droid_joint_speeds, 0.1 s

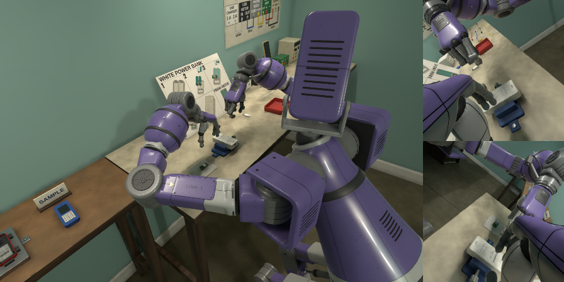R joints 121 37 -54 90 114 -97 -42, 500 -98 127, 0 0 -100, -21 98 0, 20, tips 17 22 106, 17 71 108, 6 43 74, -10 41 66. L joints 125 45 -67 107 105 -76 -14, 490 64 98, 0 0 -100, -21 98 0, 72, tips 15 -3 124, 24 -90 126, 6 -91 125, -10 -40 66. Torso joints 260. Base. Camera -137 549 635, 64 -51 -57, -65 -75 -7

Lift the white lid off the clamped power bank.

[0.00, 0.01, 0.00, 0.03, 0.00, 0.01, 0.02, 0.79, 0.000, 0.000, 0.000, 0.000, 0.000, 0.000, 0.000, 0.000, 0.000, 0.000, 0.000, 0.000, 0.00, 0.02, 0.01, 0.03, 0.00, 0.00, 0.01, 0.25, 0.000, 0.000, 0.000, 0.000, 0.000, 0.000, 0.000, 0.000, 0.000, 0.000, 0.000, 0.000, 0.000, 0.008, -0.111, -0.12]
